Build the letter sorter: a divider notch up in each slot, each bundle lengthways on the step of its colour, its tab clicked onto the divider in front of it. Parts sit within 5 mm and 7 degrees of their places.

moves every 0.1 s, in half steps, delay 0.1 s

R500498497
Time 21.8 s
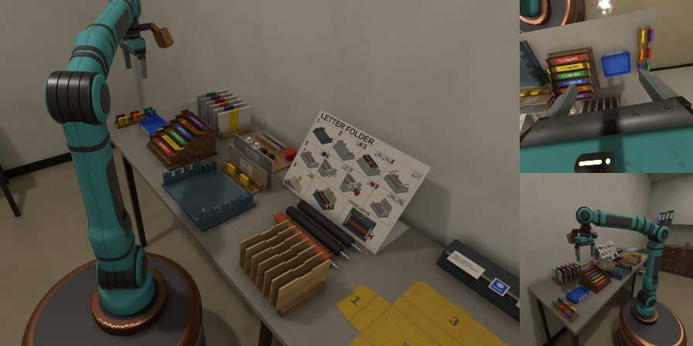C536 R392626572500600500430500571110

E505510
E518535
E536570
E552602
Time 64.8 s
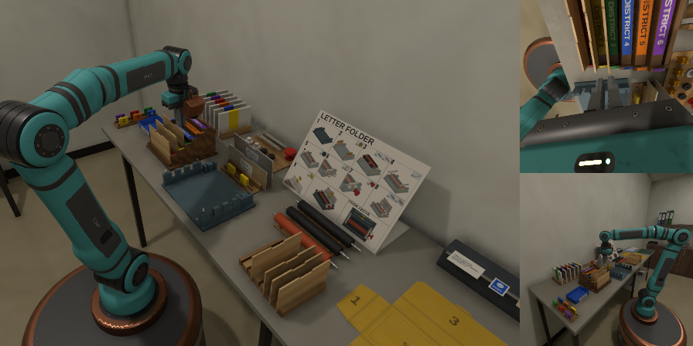C536 R444655525500600500564500577008

R580500385499466498500
R578500386499466498500
R579500386499466498500
R579500387499466498500
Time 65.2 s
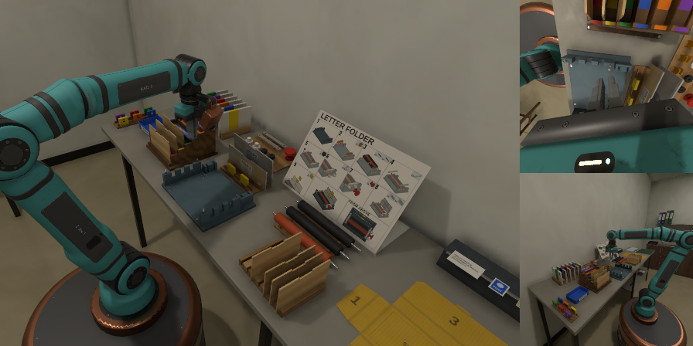C536 R458655506499600501547500588008

R579500385498466496500
R579500385498464496500
R579500385499464498500
R580500385499464498500
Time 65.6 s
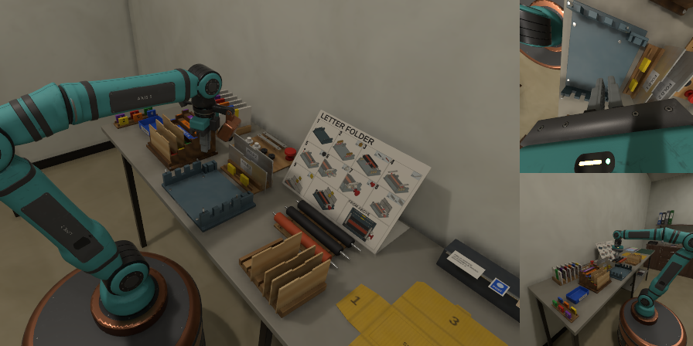C536 R472655486500600501527499596008

R581500385498466499512
R580500385498466498500
R581500386498466498500
R580500385498466498500
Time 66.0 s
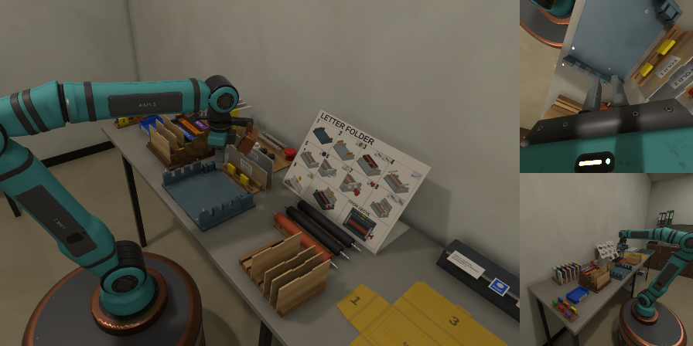C536 R486655466499600501506499600020

R580500385498464498500
R580500384498464498500
R581502384498464498500
R582500384498466498500
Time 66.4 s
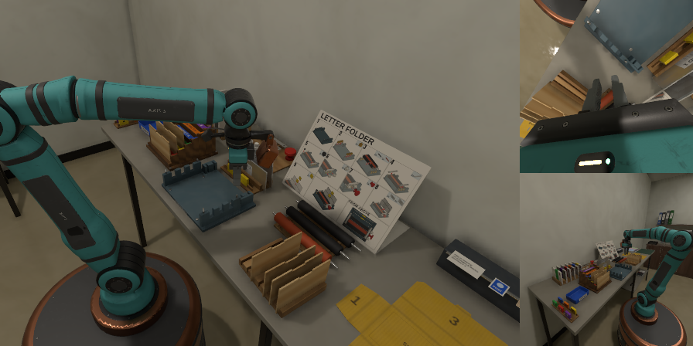C536 R500656446500600501484499599020

R581500385498466500500
R579500385498466500500
R580502384498464499500
R579502384498464499500
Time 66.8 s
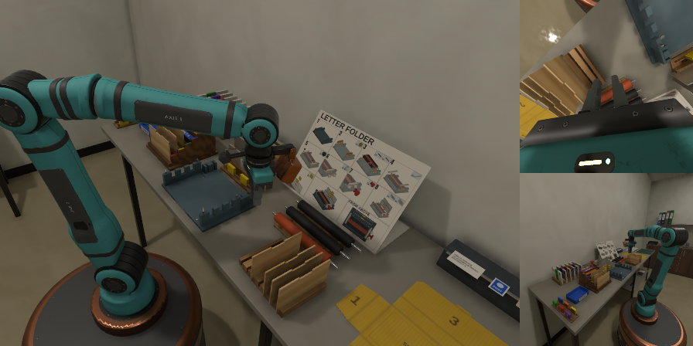C536 R514656426500600501464499593020

R580508386498466499500
R579516387498470499500
R573530396498476499500
R560546413498482499500
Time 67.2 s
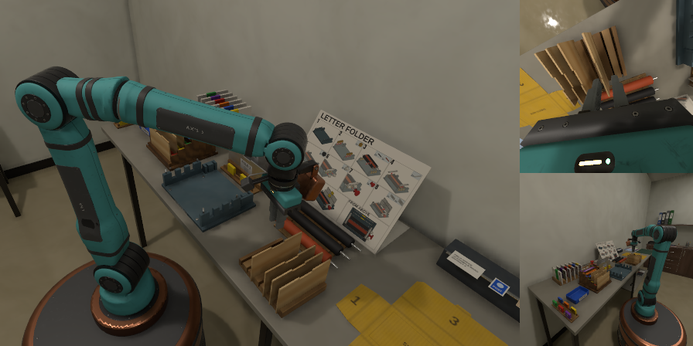C536 R528657406500600501446499584020

R541552438
R521546466
R508530486498498499500
R501514496
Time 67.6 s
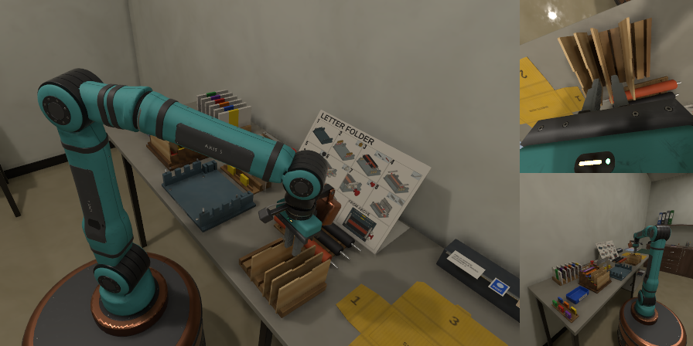C536 R536666396500600501441499581020

hold
hold
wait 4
R496498502
hold
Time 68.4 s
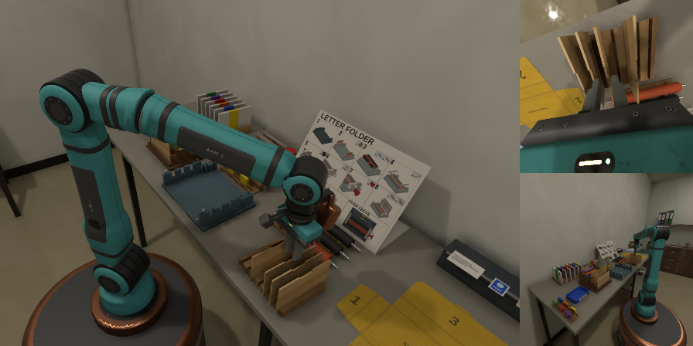C536 R536667396500600500441500581020

hold
hold
R497506500
R497518500
R497536500
